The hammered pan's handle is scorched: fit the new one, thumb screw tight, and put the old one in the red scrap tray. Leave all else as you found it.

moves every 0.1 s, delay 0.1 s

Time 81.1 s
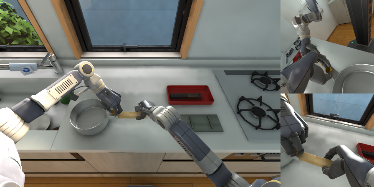C550 R499651342452588501502499600023t515528624i523566625m507566625r490543556l478542551e576629259 L468644341501600501416500554015t516469624i524439625m506437625r490457556l478458550e405591292

L500500499500555501500t500484495i498507498m499510496
L499500499500555501500t500482494i498508498
L500500499500554501500t500484495i498507498e538483522
L500500500500544501500t500481494i499508498
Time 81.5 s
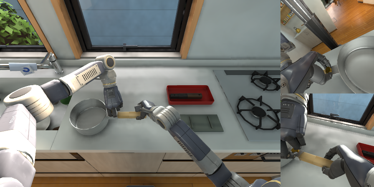C550 R499651342452587501502499600023t515528624i523566625m507566625r490543556l478542551e576629259 L468644341500600500484500599015t515469624i523439625m506438625r490457556l478458550e422582307

L500500500500525500500t500483494i499507497
L500500499501509500500t499488496i499505498m501507497
hold
hold
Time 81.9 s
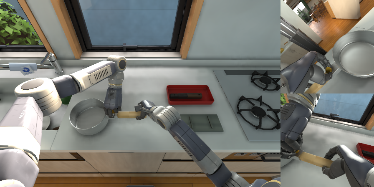C550 R499651342452588501502499600023t515528624i523566625m507566625r490543556l478542551e576629259 L468644342500600500517500599016t515469624i523439624m506438625r490457556l478458550e429578311

hold
L501500500500499500500t500490497i499504499m500506498
L502500500500494500500t500496499i500501500m500502499
L502500500500476500500t500501500i500499500m500499500
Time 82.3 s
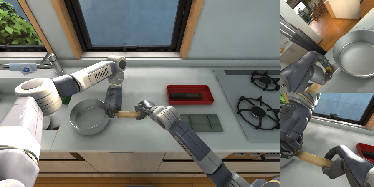C550 R499651342452588501502499600023t515529624i523566625m507566625r490543556l478542551e576629259 L468644342500600500515500599016t515469624i523438625m507437625r490457556l478458550e429578311

L500500499500456499500t500502500i500498500m500498500e476510488
L499500498500447499500t500503500i500497500m500497500
L499499498500446500500t500503500i500497500e461516475
L499499498500446500500
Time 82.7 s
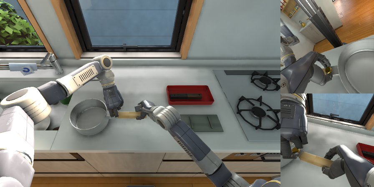C550 R499651342452588502502499600023t515529624i523566625m507566625r490543556l478542551e576629259 L468644342500600500451500587022t515472624i524435625m507434625r490457556l478458550e420583306

L499499498500446500500i500499500m500498500r500501501l500501501e461519463
L499499498500446500500t500501500i500499500m500498500r500502503l500501503
L499499498500446500500i500499500r500502506e470518457
L500499498500447499500
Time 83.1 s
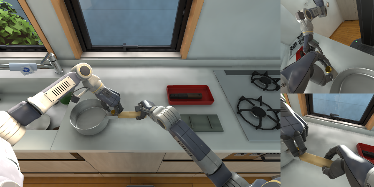C550 R499651342452588501502499600023t515529624i523566625m507566625r490543556l478542551e576629259 L468644342499600500402499522026t515474624i524433625m507432625r490459558l478459552e403591290

L501500497500449500500r500500503l500500502
L502500497500451500500r500500502e494522465
L502499498500452500500r500500501
L502499499500452500500r500500501l501500502e509525478
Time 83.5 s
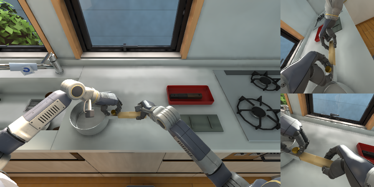C550 R499651342452588501502499600023t515528624i523566625m507566625r490543556l478542551e576629260 L468644341500600499415499447027t515474624i524433625m507432625r490459562l478459555e396600272

L502499499500453500500t500501501i500499501r500500502
L501499499500452500500l500500502
L501499499500449501500i500499500r500500502l500500502
L501499500500454501500r500500502
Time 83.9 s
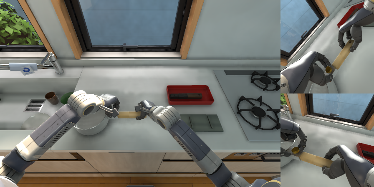C550 R499651342452588501502499600023t515528624i523566625m507566625r490543556l478542551e576629260 L469644341501600500472500404028t514475625i524432626m507432625r490460564l478460557e403612265

L500500500500473501500
L499501500500490501500l500501501
Rt503521493i499490497m498489496 L499501499500497501500
hold
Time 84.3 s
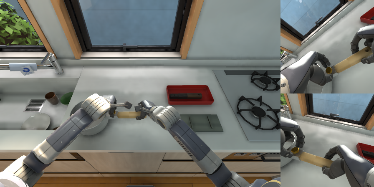C550 R499651342452588501502499600023t515528624i523566625m507566625r490543556l478542551e576629260 L468644342501600500508500400028t514475625i524431625m507432625r490460566l478460558e413618267

Ll501500501
Ll501500501
Lt501493500i500504501m500505500
hold
L499500499500501500500i500505500m500506500
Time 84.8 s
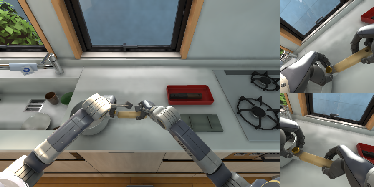C550 R499651342452587501502499600023t515528624i523566625m506566625r490543556l478542551e576629260 L468644342500600500508500400027t515474625i524432625m507432625r490460566l479460559e413618267

Lt500497499m500502499
L500499498500502500500t500490497i499505498m499505498r500500498l500500499
L500499498500503500500t501483494i499508497m499507496r500500497l500500497
L500499499500506500500t501482494i499509497m499509496e493496500
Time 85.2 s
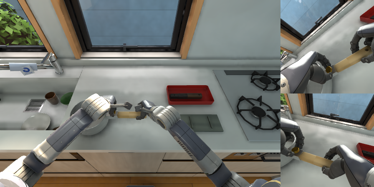C550 R499651342452587501502499600023t515528624i523566625m506566625r490543556l478542551e576629260 L468644341500600500506500400018t516469625i524436626m507436625r490460566l479460559e412618267

L500499499500514500500t501486496i499508498m500507497r500500497
L500499499500525500500t500487496r500500497l501499498
L500499499500540500500l501499498e470477498
L500499499500549500500t500485495m500507497r500500497l501499498
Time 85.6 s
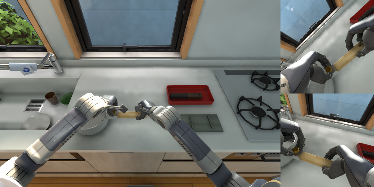C550 R499651342452587501502499600023t515528624i523566625m506566625r490543556l478542551e576629260 L468644341500600500483500401016t516468624i524437625m506436625r490460562l479460556e407615265

L499500499500549500500t500483494i498508497m500509497l500500498
L500500499500547499500t500481493i498510497r500499497l500500498
L500499500500547499500t500481493m500510496l500500498
L501499500500548500500r500499498l500499498
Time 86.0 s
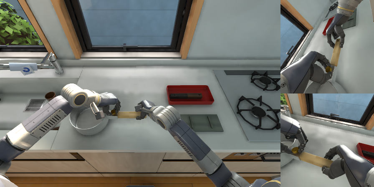C550 R499651342452588501502499600023t515528624i523566625m506566625r490543556l478542551e576629260 L468644341499600500421499438016t516467624i524437625m506436625r490460559l479460553e396601270

L501499499500550500500r499499498
L501499499500554500500
L502499499500557500500
Rt501521493 L502499499500559500500t500483494i499509497m499509496r500499499l500500499e535477548
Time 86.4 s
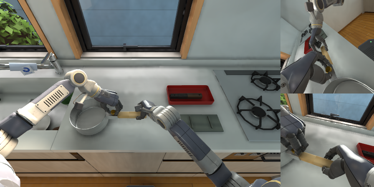C550 R499651342452588501502499600023t515528624i523566625m506566625r490543556l478542551e576629260 L468644342499600500401499511016t515467624i524437625m507436625r490458557l478459552e400594285

L502499499500559500500t500485495i499507498m499508497
L502499498500558500500t500483494i499508497m499509497e543477539
L501499498500558500500t501481493i498509497
L501499498500559501500t501480493m500509496r500499500
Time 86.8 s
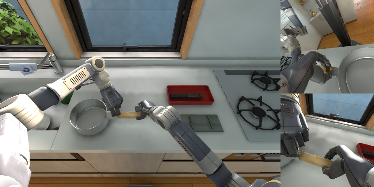C550 R499651342452588501502499600023t514528624i523566625m506566625r490543556l478542551e576629259 L468644342500600500446500584016t515468624i524437625m506437625r490458556l478459551e416585303

L501498498501552501500e533484518
L500498498501531501500t500480493
L499499499500512501500
Lt499484495i499507498m500507497
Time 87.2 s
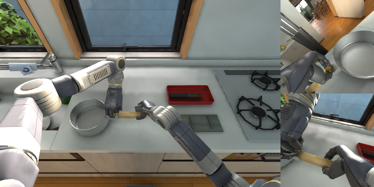C550 R499651342451587501502499600023t514528624i523566625m506566625r490543556l478542551e576629259 L468644341500600500514500599016t516468624i524437625m506437625r490457556l478459551e429579311

Lt499486496i499506499m500506498
hold
Li499506498
Lt500491497i499504498m500505498
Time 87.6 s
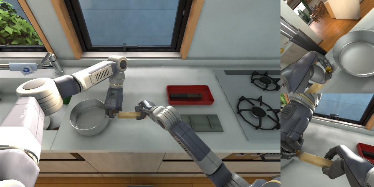C550 R499651342452587501502499600023t514528624i523566625m506566625r490543556l478542551e576629259 L468644342500600500517500599016t515468624i524437626m506436625r490457556l478459551e430578311

L500499499501499500500t500498499i500501499m500501499
L500499499501492500500t500501500i500499500m500499500
L499499499500471500500t500502500i500498500m500498500
L499499499500453500500t500503500i500496500m500497500e474511487
L498499499500447500500t500504500i500496500m500496500
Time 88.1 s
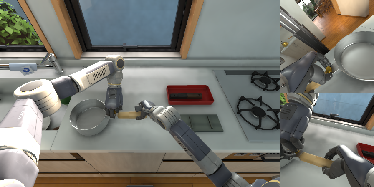C550 R499651342452587501502499600023t514528624i523566625m506566625r490543556l478542551e576629259 L468644342499600500496500600020t515470624i524435625m506435625r490457556l478459551e427580310

Rt503521493 L498500498500446499500e460517473
L499500498501446499500t500503500m500499500r500501502l500501501
L499499498500446500500r500500504l501502505
L500499498500446500500r500501504l500501504e467520459
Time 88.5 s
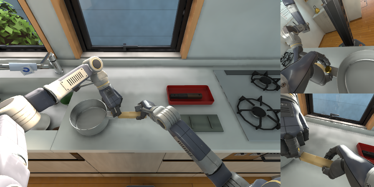C550 R499651342452587501502499600023t515528624i523566625m506566625r490543556l478542551e576629259 L468644342499600500424499565027t515474624i524431625m506431625r490457556l478459551e410588298

L500499498500446500500r500503504l501502504
L500499497500447500500r500503504l500501505e476516458
L501500497500449500500r500501504
L502500498500451500500r500499503e497525465
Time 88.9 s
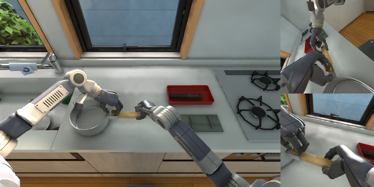C550 R499651342452588501502499600023t515528624i523566625m506566625r490543556l478542551e576629259 L467644341499600499401499488028t515475624i524431625m506432625r490460562l478461556e397596279

L502499498500452500500r500500502
L502499499501452500500
L502499499501452500500r500500501
L501499499500449500500r500500501l501500500
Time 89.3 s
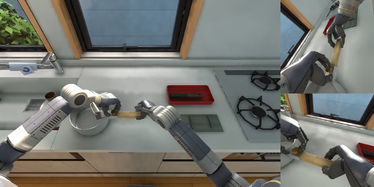C550 R499651342452588501502499600023t515528624i523566625m506566625r490543556l478542551e576628260 L468644341500600500435500424028t515475624i524431625m506432625r490460565l478461559e398606266

L501500499500447500500
L501500500500459501500
L500500500500479501500
hold
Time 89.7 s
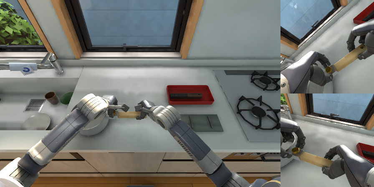C550 R499651342452588501502499600023t515528624i523566625m506566625r490543556l478542551e576628260 L468643341501600500501500400028t515475624i524431625m506432625r490460566l479461559e412618266

L499501499
L500501499500500501500
hold
Lm501501500
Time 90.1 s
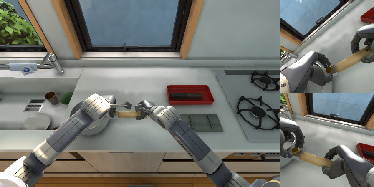C550 R499651342452588501502499600023t515528624i523566625m506566625r490543556l478542551e576628260 L468644342500600500508500400028t515475624i524431625m506432625r490460566l479461559e413619267

Lt500495500i500505500m501505500
hold
L500499499500501500500m500505500
Lm500501500
